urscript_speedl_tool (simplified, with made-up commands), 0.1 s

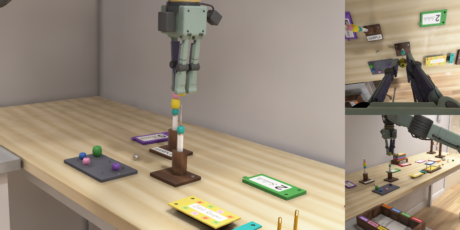R 21 149 918, 0 100 0, 53 0 -85, 18. Camera 343, 1 23 97, 100 -3 0

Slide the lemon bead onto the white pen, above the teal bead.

speedl(in_tool([0.005, 0.000, 0.030, 0.00, 0.00, 0.00]), a=5)
rq_move(223)
